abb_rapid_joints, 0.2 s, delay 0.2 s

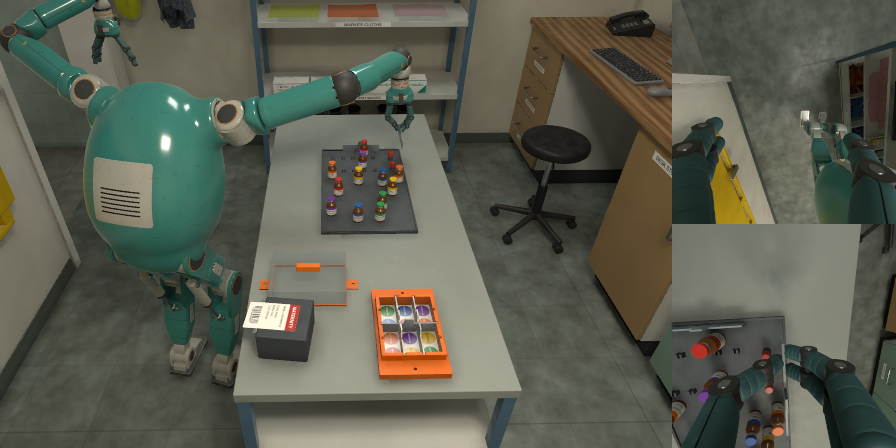R joints -34 113 45 63 110 -84 57, 412 -671 971, 3 -7 -100, 25 -96 7, 0, tips 0 -8 145, 12 7 146, -12 7 147. L joints 159 102 -105 111 -60 108 -48, 376 355 1126, 0 0 -100, 0 -100 0, 126, tips 0 75 145, 12 -74 147, -12 -74 147. Torso joints 414. Base. Camera -1199 -841 1772, 77 19 -61, 24 -97 0
T_ROB_R: MoveAbsJ [-33.8,112.9,45.1,62.9,110.0,-84.1,57.3], vmax, fine, tool0;
T_ROB_R: g_MoveTo 0.0;
T_ROB_R: Set_thumb [0.0,-8.2,145.0];
T_ROB_R: Set_index [11.5,6.9,146.4];
T_ROB_R: Set_middle [-11.5,6.7,146.7];
T_ROB_L: MoveAbsJ [158.8,102.2,-105.3,111.3,-60.1,107.7,-48.3], vmax, fine, tool0;
T_ROB_L: g_MoveTo 126.1;
T_ROB_L: Set_thumb [0.0,75.1,145.5];
T_ROB_L: Set_index [11.5,-74.1,146.5];
T_ROB_L: Set_middle [-11.5,-74.1,146.5];
Set_torso [414.1];
Set_base [0.0,0.0,0.0];

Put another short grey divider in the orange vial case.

T_ROB_R: MoveAbsJ [-33.2,112.9,45.4,62.6,109.6,-85.0,57.3], vmax, fine, tool0;
T_ROB_R: g_MoveTo 0.5;
T_ROB_R: Set_thumb [0.0,2.4,139.2];
T_ROB_R: Set_index [11.5,-2.7,142.4];
T_ROB_R: Set_middle [-11.5,-3.1,142.5];
